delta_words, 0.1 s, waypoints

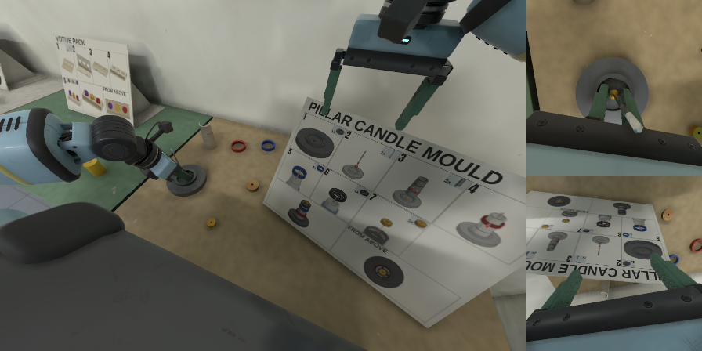R 169 163 274, 0 100 0, -92 0 38, 110. L -243 417 353, 27 91 31, 75 0 -66, 21. Camera 453, 0 77 64, 100 0 0

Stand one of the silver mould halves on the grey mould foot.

R right 0 L left 10 up 30 near 10 open 37
